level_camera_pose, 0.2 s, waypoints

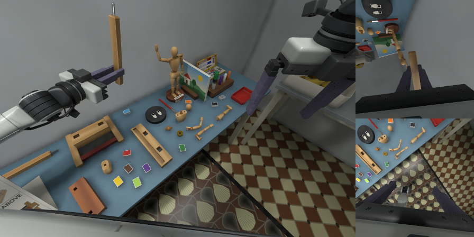R 260 264 239, 0 100 0, 100 0 -9, 128. L -227 288 468, 40 18 90, -89 -17 43, 23. Base. Camera 607, 0 78 63, 100 0 0
R565566310500600500600500491128 L443572367540518590411483543023 B500500500

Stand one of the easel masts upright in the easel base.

L443572367540518590411483542000 B493499567
